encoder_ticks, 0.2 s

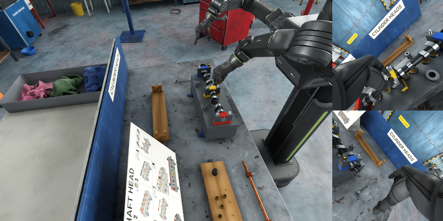R joints 142 85 -126 122 88 -66 23, 452 -330 252, 0 0 -100, 96 27 0, 57, tips 13 -9 104, 13 85 105, 5 36 62, -8 34 55, -18 33 50. L joints 129 17 -118 124 71 -67 111, 446 0 209, 6 -1 -100, -100 1 -6, 2, tips 13 -29 104, 13 -50 105, 6 -38 53, -9 -36 47, -18 -35 43. Torso joints 701. Base. Camera 710 674 773, 0 -68 -73, -99 9 -9
3660,3015,612,3437,3046,1293,2309,57,13,-9,104,13,85,105,5,36,62,-8,34,55,-18,33,50,3512,2237,702,3460,2858,1287,3316,2,13,-29,104,13,-50,105,6,-38,53,-9,-36,47,-18,-35,43,701,0,0,2048

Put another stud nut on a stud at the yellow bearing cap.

3660,3015,612,3437,3046,1293,2309,57,13,-9,104,13,86,104,5,37,62,-8,34,55,-18,33,50,3504,2234,697,3463,2845,1286,3328,0,15,-41,100,15,-38,101,6,-38,53,-9,-36,46,-18,-36,43,701,0,0,2048
